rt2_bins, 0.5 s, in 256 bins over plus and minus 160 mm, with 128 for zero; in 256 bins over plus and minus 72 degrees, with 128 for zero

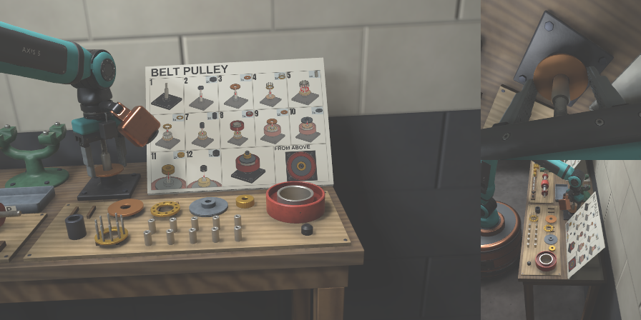R 696 242 49, 0 0 -100, 100 -7 0, 69. Camera 195 -633 418, 69 63 -36, 66 -75 -5

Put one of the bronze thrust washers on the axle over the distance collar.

0 128 129 127 128 128 128 64
